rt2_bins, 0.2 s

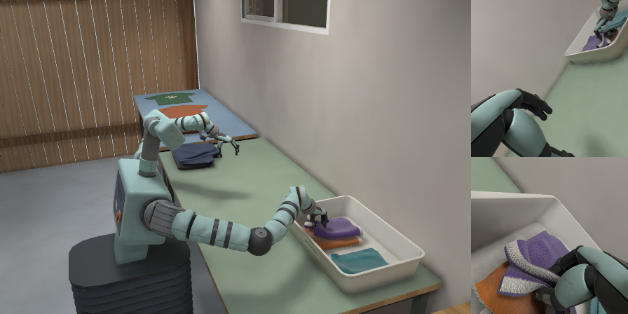R 713 -203 59, 6 0 -100, 100 0 6, 7, tips 13 30 104, 16 51 104, 4 50 104. L 505 260 242, 13 -5 -99, -93 34 -14, 61, tips 13 -3 104, 17 -76 105, 3 -76 105. Base. Camera -72 -1348 939, 33 86 -38, 93 -36 -3

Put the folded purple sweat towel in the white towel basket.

0 127 128 128 128 128 128 255 127 116 135 128 137 132 127 136 131 128 128 128 128 128 128 64 128 128 128 128 128 128 128 128 128 128 128 128
